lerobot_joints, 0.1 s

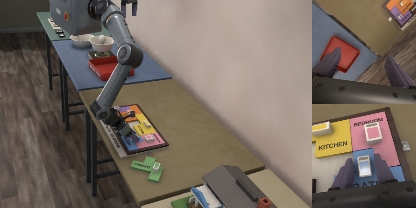R joints -38 72 -82 83 74 -10 -90, 10 -573 44, 66 -17 -73, -25 -97 0, 45. L joints 131 10 -97 114 -65 37 -51, 321 -47 503, -4 -8 -100, -96 -29 6, 94. Torso joints 671. Base. Camera -890 -1690 1091, 58 64 -51, 77 -63 9
{"right_j1.pos": -38.1, "right_j2.pos": 72.0, "right_j3.pos": -81.9, "right_j4.pos": 82.7, "right_j5.pos": 74.3, "right_j6.pos": -10.4, "right_j7.pos": -90.3, "right_grip.pos": 47, "left_j1.pos": 131.3, "left_j2.pos": 9.6, "left_j3.pos": -97.3, "left_j4.pos": 114.4, "left_j5.pos": -64.9, "left_j6.pos": 37.4, "left_j7.pos": -51.0, "left_grip.pos": 100, "t1.pos": 670.8, "forward.pos": 0.0, "left.pos": 0.0, "turn_left.pos": 0.0}

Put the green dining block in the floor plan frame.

{"right_j1.pos": -38.8, "right_j2.pos": 73.5, "right_j3.pos": -82.2, "right_j4.pos": 84.8, "right_j5.pos": 75.3, "right_j6.pos": -10.6, "right_j7.pos": -90.8, "right_grip.pos": 47, "left_j1.pos": 131.3, "left_j2.pos": 9.5, "left_j3.pos": -97.3, "left_j4.pos": 114.4, "left_j5.pos": -64.9, "left_j6.pos": 37.4, "left_j7.pos": -51.0, "left_grip.pos": 100, "t1.pos": 670.9, "forward.pos": 0.1, "left.pos": -0.1, "turn_left.pos": 0.0}
